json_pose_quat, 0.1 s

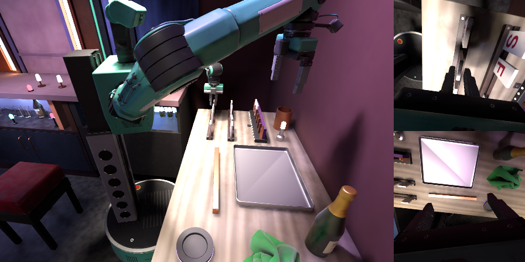R 549 -423 430, 0 0 -100, 0 -100 0, 110. L 494 175 107, 0 0 -100, 95 -30 0, 18. Base. Camera 207 -924 614, 14 84 -53, 99 -17 -1
{"right": {"position": [0.549, -0.423, 0.430], "rotation": [0.001, -1.000, 0.000, 0.001], "gripper": 0.110}, "left": {"position": [0.494, 0.175, 0.107], "rotation": [0.002, -0.807, -0.590, -0.001], "gripper": 0.018}, "base": [0.000, 0.000, 0.000]}

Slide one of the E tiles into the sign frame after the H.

{"right": {"position": [0.550, -0.423, 0.430]}, "left": {"position": [0.494, 0.174, 0.090], "gripper": 0.014}}
